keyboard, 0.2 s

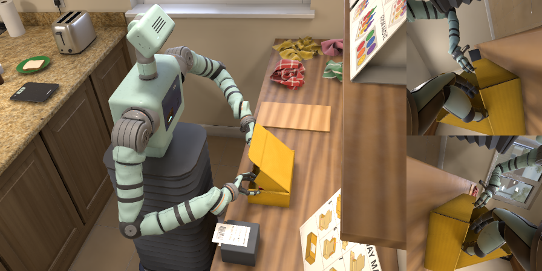R 75 1079 988, 88 47 10, -1 -20 98, 30, tips 13 18 104, 18 60 106, 3 61 105. L 125 1079 1189, 72 47 -51, 48 21 86, 34, tips 13 -13 105, 18 -60 106, 3 -61 105. Base. Camera 1162, -7 64 77, 99 11 0

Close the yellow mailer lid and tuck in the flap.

R> a14 r6 w2 i2 e3 j6 x1 L> a13 r6 w5 i1 q4 j6 x4
